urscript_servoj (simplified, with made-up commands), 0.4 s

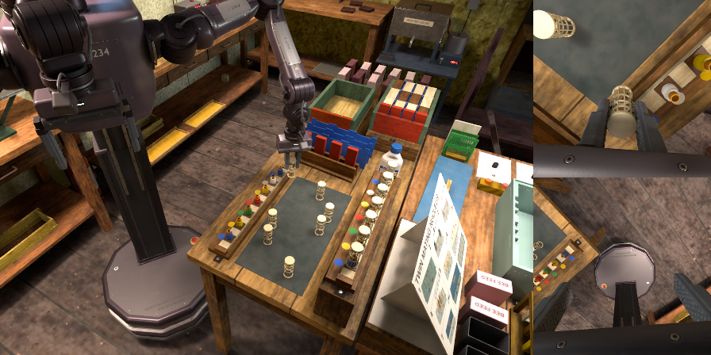R joints 165 0 -141 98 -24 67 -165, 443 -11 495, 0 0 -100, 0 -100 0, 110. L joints 50 110 -93 112 -47 -3 74, 218 526 103, 0 1 -100, -28 -96 -1, 26. Torso joints 792. Base. Camera 986 46 864, -66 33 -68, 43 90 2
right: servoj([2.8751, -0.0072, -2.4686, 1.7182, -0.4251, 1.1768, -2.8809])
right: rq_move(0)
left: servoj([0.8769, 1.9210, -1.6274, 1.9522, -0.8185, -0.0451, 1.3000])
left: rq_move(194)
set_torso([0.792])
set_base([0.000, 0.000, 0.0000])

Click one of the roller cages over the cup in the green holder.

right: servoj([2.8687, -0.0134, -2.4699, 1.7089, -0.4243, 1.1784, -2.8813])
left: servoj([0.8668, 2.0732, -1.6748, 2.1013, -0.7715, -0.0609, 1.2419])
left: rq_move(216)
set_base([0.000, 0.000, -0.0001])
